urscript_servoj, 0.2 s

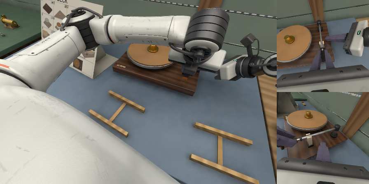R joints 68 15 -64 66 -95 49 -29, 647 83 63, 34 74 -58, 91 -41 0, 0. L joints 85 28 -78 111 -129 100 87, 542 104 111, 60 11 -79, 18 -98 0, 17. Torso joints 277. Base. Head 35 50. Camera 133 44 422, 53 37 -77, 57 -82 0
servoj([1.1857, 0.2608, -1.1093, 1.1601, -1.6502, 0.8487, -0.5033]) # right
rq_move(255) # right
servoj([1.4879, 0.4806, -1.3682, 1.9448, -2.2468, 1.7510, 1.5129]) # left
rq_move(222) # left
set_torso([0.277])
set_base([0.000, 0.000, 0.0000])
set_head([0.6118, 0.8734])

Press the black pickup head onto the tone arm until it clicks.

servoj([1.1865, 0.2575, -1.1087, 1.1531, -1.6480, 0.8499, -0.5072]) # right
servoj([1.4884, 0.4797, -1.3685, 1.9146, -2.2540, 1.7320, 1.4909]) # left
rq_move(254) # left
set_base([0.000, 0.000, 0.0003])
set_head([0.6097, 0.8734])
